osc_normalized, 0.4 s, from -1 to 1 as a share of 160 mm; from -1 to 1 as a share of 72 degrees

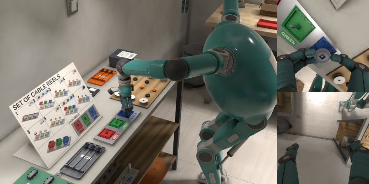R 334 -508 275, 0 0 -100, 0 100 0, 126, tips 0 -75 146, 12 74 147, -12 74 147. L 488 382 39, -1 0 -100, 55 -84 0, 31, tips 0 25 129, 12 -23 130, -12 -23 131. Base. Camera 58 1808 1058, 21 -82 -53, -97 -25 0

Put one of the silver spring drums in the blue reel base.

[0.000, 0.000, 0.000, 0.000, 0.000, 0.000, -1.00, 0.000, 0.000, 0.000, 0.000, 0.000, 0.000, 0.000, 0.000, 0.000, -0.003, -0.001, -0.109, 0.000, 0.000, 0.000, 0.74, 0.000, 0.007, 0.004, 0.000, 0.000, 0.000, 0.000, 0.000, 0.000, 0.000, 0.000, 0.000]
